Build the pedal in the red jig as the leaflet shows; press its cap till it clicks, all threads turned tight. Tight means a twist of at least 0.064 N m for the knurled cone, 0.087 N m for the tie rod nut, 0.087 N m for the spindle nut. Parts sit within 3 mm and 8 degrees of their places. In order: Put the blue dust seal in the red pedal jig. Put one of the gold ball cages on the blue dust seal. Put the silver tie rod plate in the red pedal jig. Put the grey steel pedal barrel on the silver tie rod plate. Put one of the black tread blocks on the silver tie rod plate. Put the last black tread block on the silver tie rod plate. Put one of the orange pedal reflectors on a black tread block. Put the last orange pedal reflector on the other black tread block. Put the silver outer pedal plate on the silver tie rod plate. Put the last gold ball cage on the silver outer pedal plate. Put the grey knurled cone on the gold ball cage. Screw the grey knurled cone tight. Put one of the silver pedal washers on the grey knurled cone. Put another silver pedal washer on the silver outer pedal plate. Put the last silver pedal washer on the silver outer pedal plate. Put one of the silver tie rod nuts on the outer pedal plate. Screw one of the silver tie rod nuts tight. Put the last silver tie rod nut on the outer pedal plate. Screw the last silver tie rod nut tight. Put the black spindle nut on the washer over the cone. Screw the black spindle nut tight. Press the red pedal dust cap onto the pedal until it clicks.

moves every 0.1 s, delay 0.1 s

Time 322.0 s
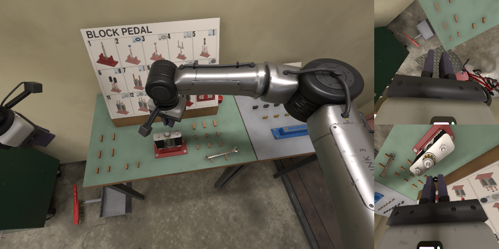C561 R485619318500600500403500524009e565567304 L402606297509598515584500446015e355560221 E492560

R495481486500451500500e497489499
R494483485500451500500e498489499
R495487486500454500500
R496499490500470500500
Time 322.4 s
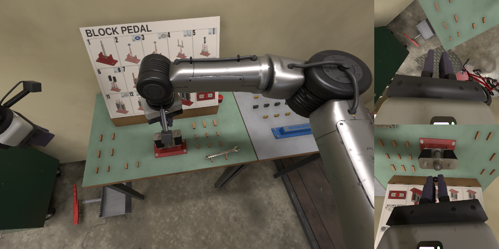C561 R482611312500600500411500455009e564563304 L402605297510598515584500446015e355561221 E492560

R498512495499486500500
R500512498
hold
hold
